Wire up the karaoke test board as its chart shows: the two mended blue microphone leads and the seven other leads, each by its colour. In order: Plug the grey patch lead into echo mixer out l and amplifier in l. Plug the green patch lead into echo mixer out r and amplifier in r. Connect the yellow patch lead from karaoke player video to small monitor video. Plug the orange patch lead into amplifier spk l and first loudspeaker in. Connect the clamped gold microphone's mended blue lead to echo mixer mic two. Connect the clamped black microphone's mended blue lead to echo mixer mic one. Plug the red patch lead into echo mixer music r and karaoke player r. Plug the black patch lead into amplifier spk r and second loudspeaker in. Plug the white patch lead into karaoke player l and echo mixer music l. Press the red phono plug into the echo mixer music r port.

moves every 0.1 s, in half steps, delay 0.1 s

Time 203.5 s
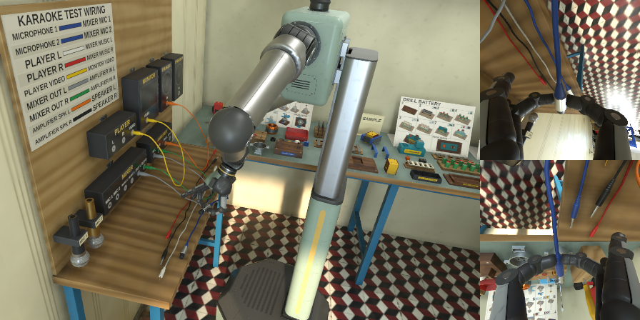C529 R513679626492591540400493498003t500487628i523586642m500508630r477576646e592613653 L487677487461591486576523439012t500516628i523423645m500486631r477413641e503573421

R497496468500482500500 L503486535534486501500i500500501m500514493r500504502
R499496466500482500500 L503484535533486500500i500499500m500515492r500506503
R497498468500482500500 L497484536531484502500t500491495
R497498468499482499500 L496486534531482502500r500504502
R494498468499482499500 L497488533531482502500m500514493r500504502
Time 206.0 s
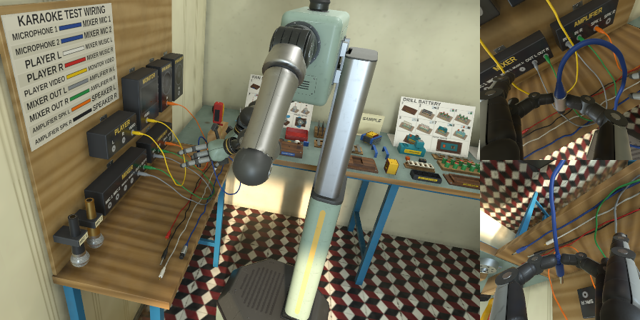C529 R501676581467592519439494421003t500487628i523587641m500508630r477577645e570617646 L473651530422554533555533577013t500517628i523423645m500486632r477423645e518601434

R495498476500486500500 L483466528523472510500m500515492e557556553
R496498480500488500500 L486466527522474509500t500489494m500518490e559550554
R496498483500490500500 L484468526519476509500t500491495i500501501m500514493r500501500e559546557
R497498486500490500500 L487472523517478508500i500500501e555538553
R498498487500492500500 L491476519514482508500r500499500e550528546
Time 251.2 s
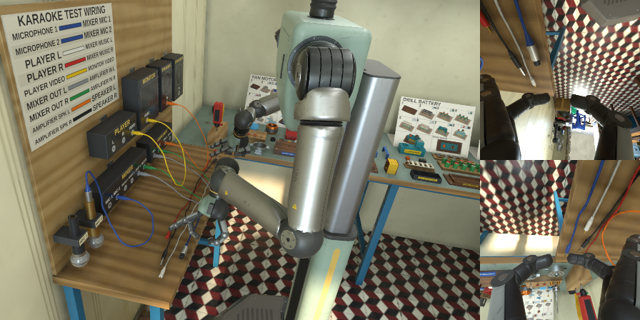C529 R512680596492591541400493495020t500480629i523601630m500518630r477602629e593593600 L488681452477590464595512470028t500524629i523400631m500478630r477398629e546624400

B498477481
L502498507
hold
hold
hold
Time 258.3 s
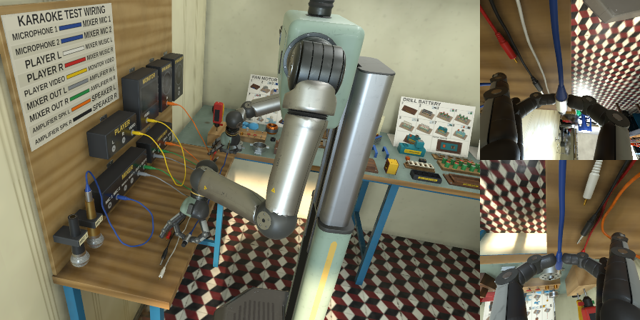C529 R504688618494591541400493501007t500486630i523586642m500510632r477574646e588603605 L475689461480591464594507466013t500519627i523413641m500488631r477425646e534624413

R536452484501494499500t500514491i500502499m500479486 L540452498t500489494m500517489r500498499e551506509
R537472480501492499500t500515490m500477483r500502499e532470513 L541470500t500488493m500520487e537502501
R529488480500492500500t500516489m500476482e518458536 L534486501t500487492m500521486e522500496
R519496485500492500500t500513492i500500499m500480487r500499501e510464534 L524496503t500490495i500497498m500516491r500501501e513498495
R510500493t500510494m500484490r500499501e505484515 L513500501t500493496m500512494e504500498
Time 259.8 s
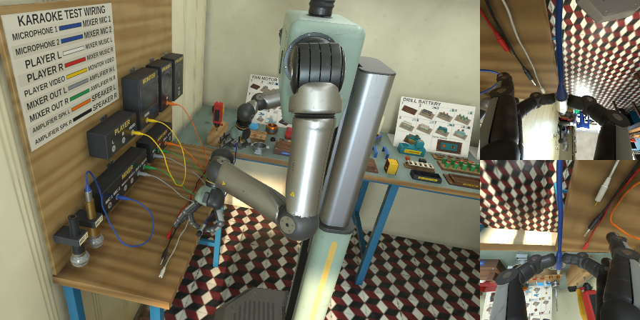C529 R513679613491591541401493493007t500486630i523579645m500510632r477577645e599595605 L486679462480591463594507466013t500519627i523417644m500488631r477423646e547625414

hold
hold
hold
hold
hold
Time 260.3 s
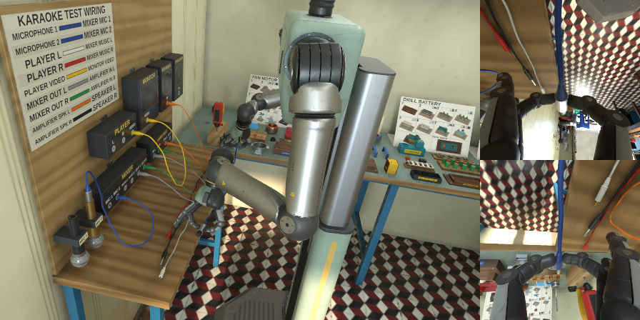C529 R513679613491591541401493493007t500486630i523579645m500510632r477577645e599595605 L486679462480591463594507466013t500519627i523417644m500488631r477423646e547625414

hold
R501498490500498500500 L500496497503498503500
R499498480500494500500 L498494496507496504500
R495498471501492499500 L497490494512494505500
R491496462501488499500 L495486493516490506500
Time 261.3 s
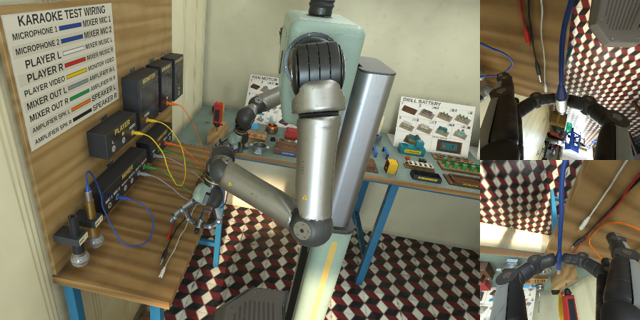C529 R508679596484591538404494473007t500486630i523579645m500510632r477577645e589591616 L482673461474595483596524485013t500519627i523417644m500488631r477423646e553622407

R484496423500474500500m500483489 L487476491529484513500
R485496421499476499500 L486476492529484513500
R484498423500476497500 L484476494529482513500
R485498419499474499500i500499500 L484476491527482514500
R483496421499474499500 L483478492529482513500
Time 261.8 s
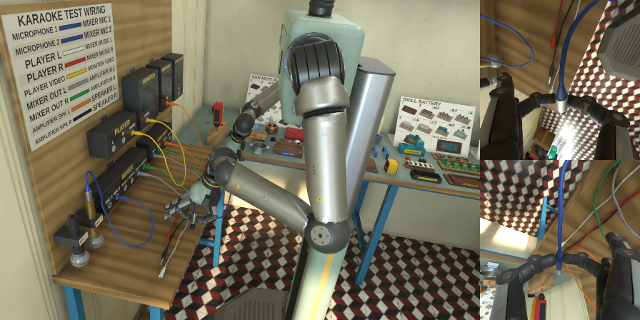C529 R503678574476591534413495452007t500486630i523578645m500510632r477577645e569594622 L478667459463593503593536509013t500519627i523417644m500488631r477423646e560617397

R483498421500476497500t500513491m500480486 L481478494529484513500t500490495m500515491r500499499e487454431
R484498423499476499500t500510494m500484490r500499501 L483478495529484513500t500489494i500494496m500518489e487450431
R484498423499474499500 L481474494529482513500t500487493m500520487e499454445
R483498421499474499500i500501500r500500501 L481474494529482513500t500486492m500523485
R483496421499476499500 L480474495527482514500i500495497m500522486r500501500
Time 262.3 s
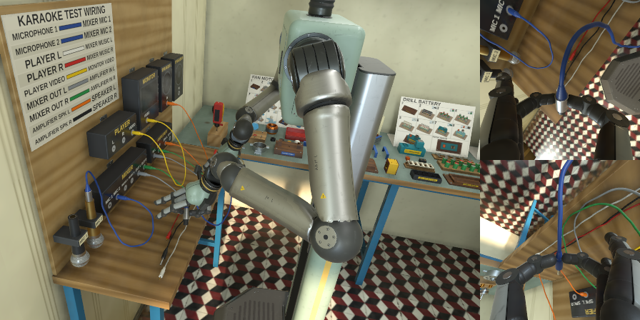C529 R497677553470592527427496432007t500486630i523577645m500510632r477577646e555603615 L472660458451585520584541535012t500518627i523416643m500488631r477422645e557606379

R483496424500476497500 L479474497527482514500t500486491m500522485
R483498424500476497500r500501499e474540446 L479474497527482514500t500484490m500525483
R481496423500474500500e468536446 L479474497529482513500t500487492i500499499m500520487r500501501
R481496423500474500500e468532446 L477474495529482513500t500491495m500515492r500502501
R481498423499476499500 L477474498527484514500t500493496m500512494r500501501
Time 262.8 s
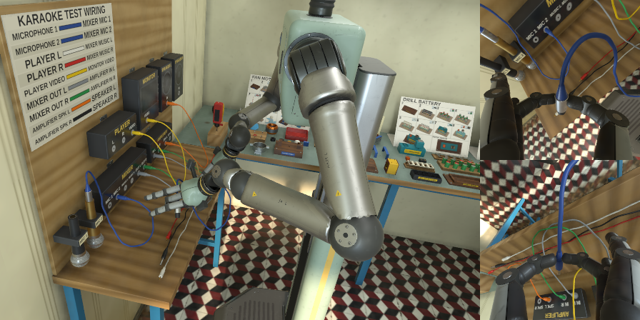C529 R491677531466592519446497416007t500486630i523578645m500510632r477578645e546614601 L465653457437571531571537559012t500518627i523413641m500488631r477423645e564600376

R483498424499476499500 L477472498527484514500
R483496424499474499500 L477472498529482513500i500496497r500499500
R483496424499474499500 L477472498529482513500r500499499
R484496428500476497500 L476472500527482514500
R485496437501480499500 L477474498526482513500
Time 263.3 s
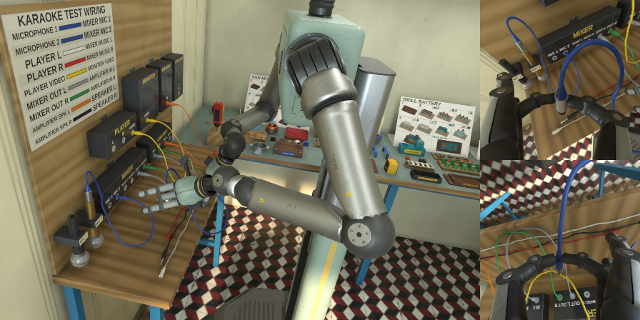C529 R486676509464593510467497406007t500486630i523578645m500510632r477578645e538620586 L458646456423553537556527579013t500518627i523417644m500488631r477424646e571601379

R486496444500482500500 L479474499525484512500
R490498452497484500500 L482476502520486510500
R491498462499488499500 L487482502517488508500
R495498473500490500500 L492486503513492507500
R498498482499492501500 L494490500509496505500
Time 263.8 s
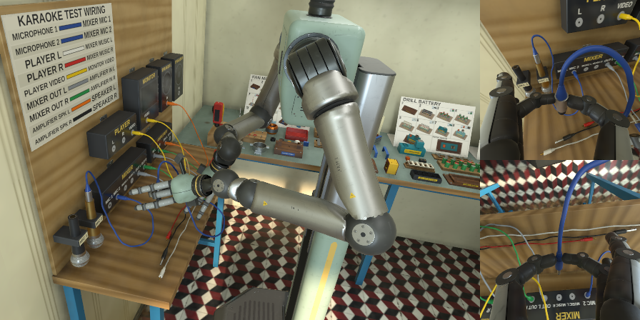C529 R482676495464593505482498402007t500486630i523578645m500510632r477578645e533623575 L452640456414538535543514589013t500518627i523417644m500488631r477423645e576605385

R500498492
hold
L503498503500498500500
hold
hold
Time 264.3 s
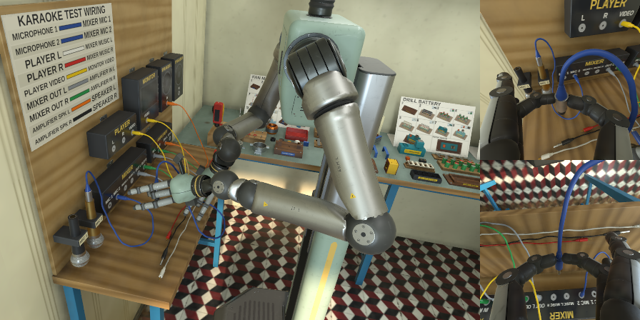C529 R482676493463593503484497401007t500486630i523578645m500510632r477578645e531623573 L451639455413536534541512591013t500518627i523417644m500488631r477423645e576606387

hold
hold
R502500504 L502498504
L503496506
hold
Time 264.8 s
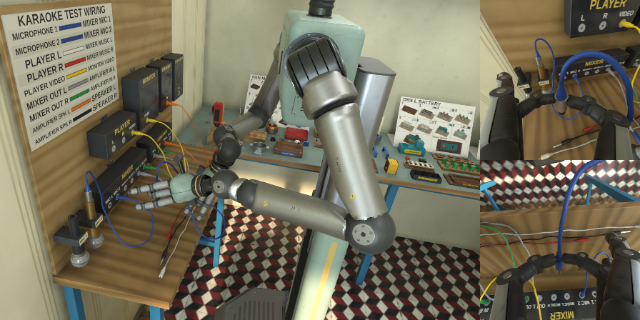C529 R482676494463593503484497401007t500486630i523578645m500510632r477578645e531623574 L451639456413536534541512591013t500518627i523417644m500488631r477423645e576606387

L503498503
R501498501501500499500
hold
hold
B500504503
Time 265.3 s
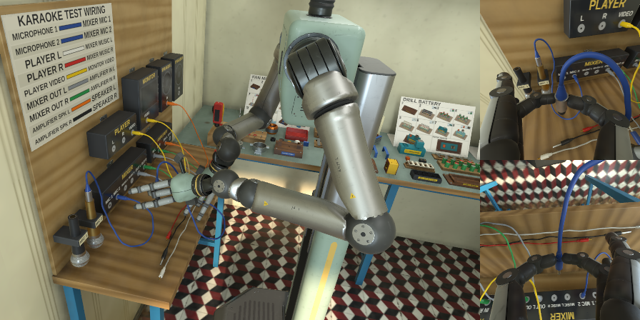C529 R482676494464593504484498401007t500486630i523578645m500510632r477578645e532623573 L451639456413536534541512591013t500518627i523417644m500488631r477423645e577606387

B502516513
B503529524
B504537529
B504535526
B503523518
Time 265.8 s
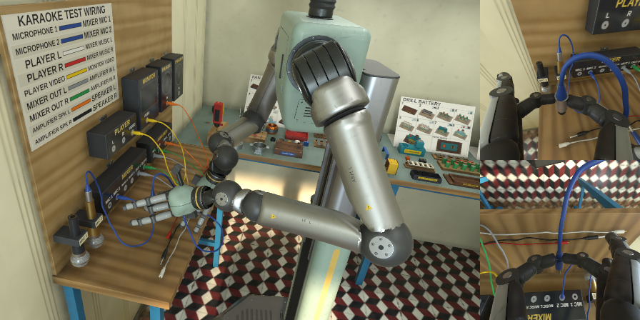C529 R480676475464593501491498400007t500486630i523578645m500510632r477578645e525623560 L452639435411536528534512593013t500518627i523417644m500488631r477423645e581606378

hold
Lt500491497m500516490r500499500
hold
hold
hold
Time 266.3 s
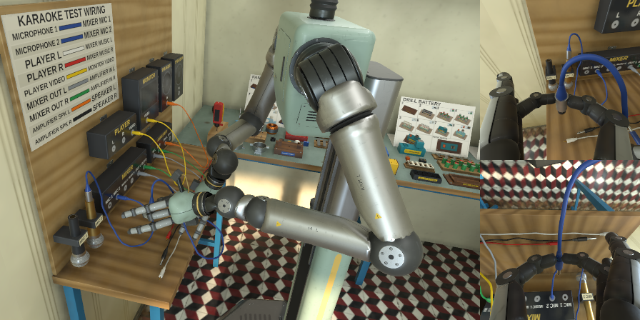C529 R480676472463593500493497400007t500486630i523578645m500510632r477578645e522623554 L453638432410536526532513594012t500518628i523417644m500488631r477422645e584606373

hold
hold
hold
hold
hold
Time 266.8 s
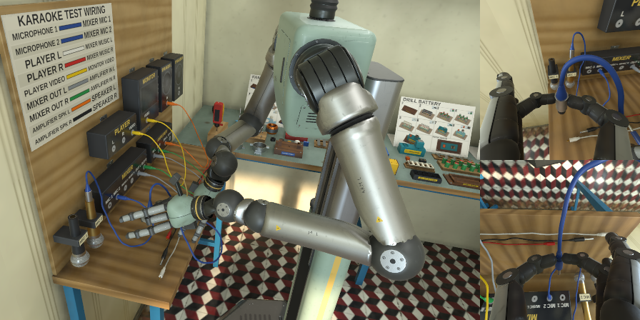C529 R480676469463593501493498400007t500486630i523578645m500510632r477579645e522623553 L453639429410536526532512594012t500518628i523417644m500488631r477422645e584606372

hold
hold
hold
L503498500
R501498501
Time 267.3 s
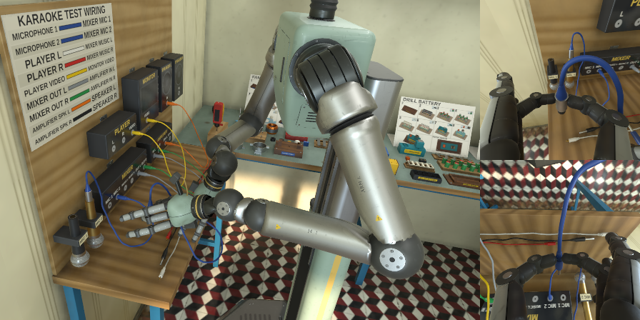C529 R480676470464593501493498400007t500486630i523578645m500510632r477579645e522623553 L453639429410536526532512594012t500518628i523417644m500488631r477422645e584606373

R499498501
R490498502 L499498501
R478498504 L494496500
R462498503 L491494498
R451498503 L489492498
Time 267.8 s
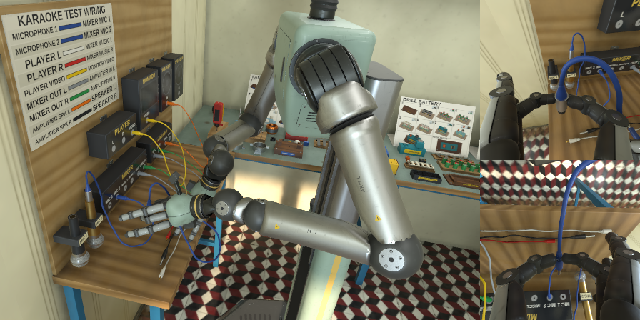C529 R476676470464593501493498400007t500486630i523578645m500510632r477579645e522623552 L452638429410536526532512594012t500518628i523417644m500488631r477422645e583606372

R444498505 L487492496
R441498505 L486490495
R441498505 L483488495
R441498505499500501500 L479488494
R441498505 L479488494
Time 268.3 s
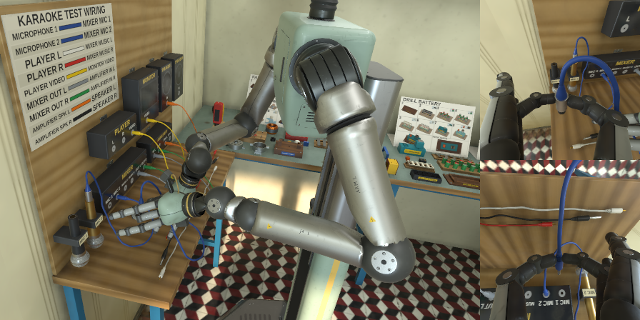C529 R459676471464593501493498400007t500486630i523578645m500510632r477579645e517622549 L447636427410536526532512594012t500518628i523417644m500488631r477422645e579607371

R439496504 L479488494
R439496504 L481490497
R441496505 L484490496
R445498504 L487492496
R449496505 L490492499
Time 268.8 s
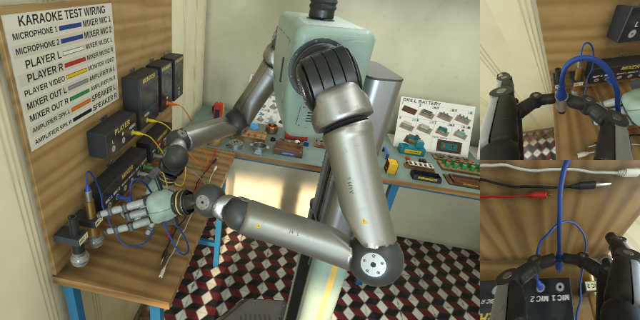C529 R442676471463593500493498400007t500486630i523578645m500510632r477579645e509619545 L441634425410536526532512594012t500518628i523417644m500488631r477422645e574608369

R462496506 L493492499
R475498504 L496494499
L499496501
R499498501 L500498503497502500500
L503498503
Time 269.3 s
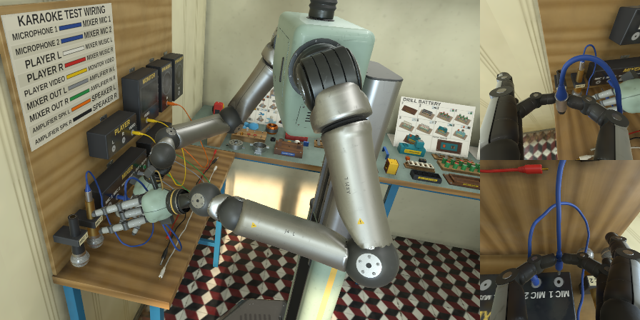C529 R434676472463593500493498400007t500486630i523578645m500510632r477579645e503617543 L439633425410536526532512594012t500518628i523417644m500488631r477422645e572608369

L503498503500500500500
hold
hold
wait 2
R493492502499502499500
R482488502497504497500
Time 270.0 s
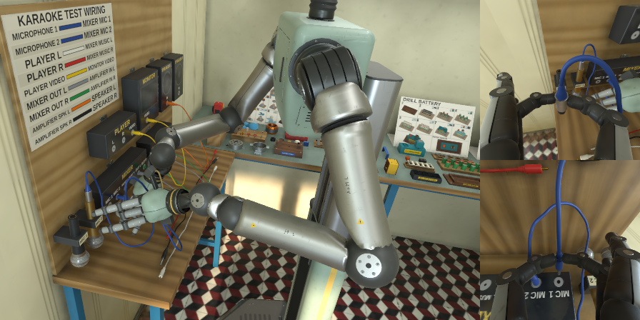C529 R434675472463593500493498400007t500486630i523578645m500510632r477579645e503616543 L439633425411536526533513594012t500518628i523417644m500488631r477422645e571608368

R476488505497504497500
R475490507
R476494505499502499500
R482500505
R485502505
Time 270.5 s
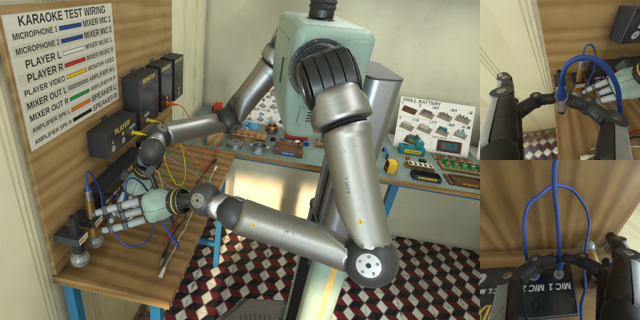C529 R427674473465594499490496401007t500486630i523578645m500510632r477579645e501615540 L439633425411536526533513594012t500518628i523417644m500488631r477422645e571608368

R483500506
R483498506
R483498506
R480498506t500511493m500483489r500499500
R480500506t500513491m500480486
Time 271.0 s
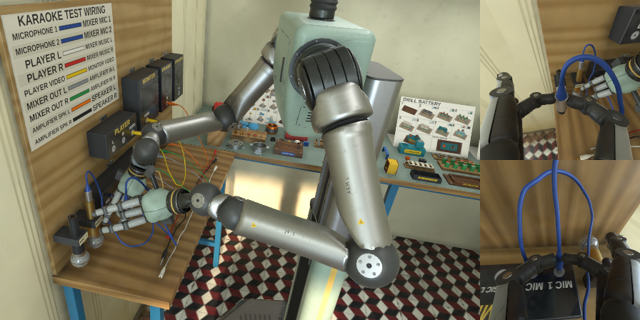C529 R422674473465594499490496401007t500486630i523578645m500510632r477578645e498614539 L439633425411536526533513594012t500518628i523417644m500488631r477422645e571608368

R486500506500498500500t500515490m500477484
R485498508t500516489m500475482
R483498506499496501500t500518488m500473480
R483498506499496501500t500519486m500471477
R482496508500496500500
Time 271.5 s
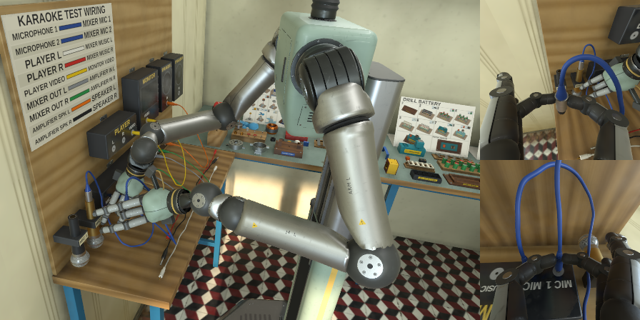C529 R421674474465594498493496400006t500486630i523578645m500510631r477577645e496612539 L439633425411536526533513594012t500518628i523417644m500488631r477422645e571609369

R486498506500496500500
R487498505500496500500 L501498501
R489496506500496500500
R486496506
R483494506
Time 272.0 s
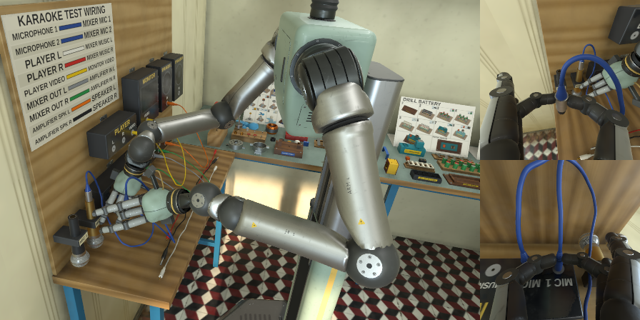C529 R419675474466594497497496400006t500486630i523578645m500510631r477578645e495612539 L439633425411536526533513594012t500518628i523417644m500488631r477422645e571608368

hold
hold
R489496506 L490496505
R493496505t500515490m500477484 L479496508
R499498504t500505497m500491496 L467494513
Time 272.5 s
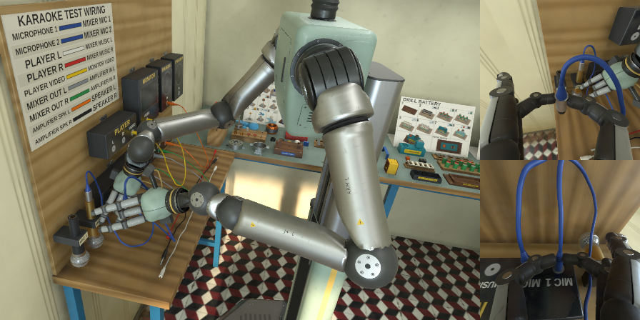C529 R419674474466594497497496400006t500486630i523578645m500510631r477578645e495611539 L438632425410536526533513594012t500518628i523417644m500488631r477422645e570609369

R502498504t500499500m500499500 L455492516
Rm500501500 L443488521
Rt500499500 L433486523
Rt500498500m500501500 L422484526t500490496i500494496m500517490e418524525
R502498504t500496500i500502499m500503500r500502499 L416484526t500488495m500520488e409520528
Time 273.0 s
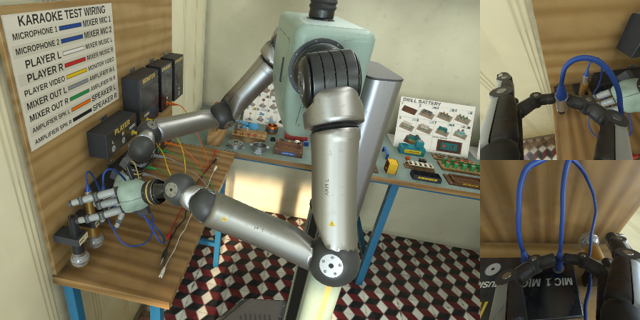C529 R419674474466594497497496400009t500485630i523578645m500511631r477578645e495612540 L422630430411536526533512594012t500518628i523417644m500488631r477422645e557615374

R507490501t500492500i500509495m500508500r500509496e499498501 L419488526t500487493m500522485e416514532
R516480501t500492500i500516491m500509499r500514493 L427492526t500485492i500495497m500525482e426510533
R532472497t500495499i500517490m500505499r500518489 L444502519t500484491m500527480e442506528
R549474494t500500499i500515490r500514491 L460514514t500482489m500529477e460506523
R569482490t500502500i500510493m500499500r500510492 L476518511t500484491m500527480r500501500
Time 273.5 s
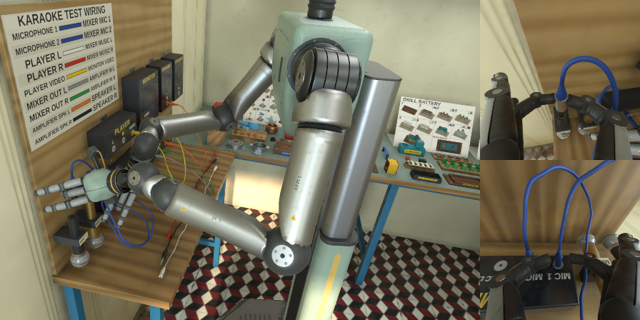C529 R423670474466594497497496400024t500477629i523594636m500519631r477594636e498613539 L401630436411536526533512594012t500518628i523413641m500488631r477422645e536619382

R586492487t500503500i500506495r500506495 L486516506t500485492m500525483
R594498483r500504496 L496508502t500487493m500522485
R598500485501500501500i500502498r500504496 Lt500490495i500501501m500517489r500502501
R603500486 L501498501t500492496m500515491r500501501
R599500493500504500500i500503497
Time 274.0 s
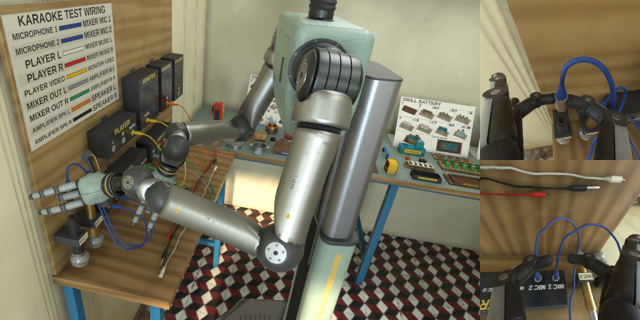C529 R448668469465594497497496400020t500480629i523600631m500518631r477600632e514622539 L398633437411536527533512594012t500518628i523412641m500488631r477424646e533620385

R582498521501516501500r500502498 Li500499499r500499500
R563494553503528503500i500503497
R552492567503534503500 Lt500491496i500500499m500516490
R544492570503534503500 Li500503501
R538494568504532504500r500503498 Li500505503
